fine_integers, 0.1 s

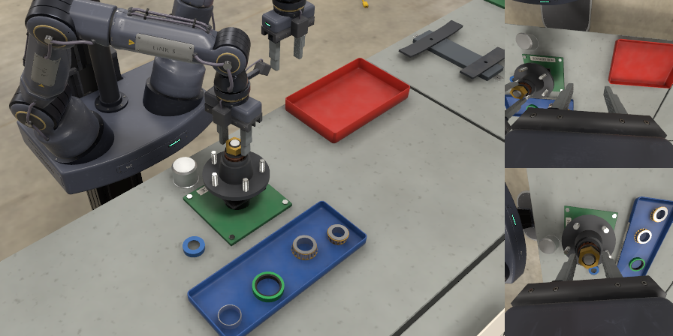R 464 40 187, 1 0 -100, 98 20 1, 48. L 393 248 269, 0 0 -100, 0 100 0, 58. Base. Camera 1170 -498 994, -55 45 -70, 64 76 -1
46425,4022,18725,19780,24326,53,4768,39320,24847,26881,-23,-31371,-7,5822,0,0,0

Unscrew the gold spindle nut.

46386,4090,18658,22971,21335,20,768,39299,24843,26897,-24,-31375,-7,5822,-2,8,-1
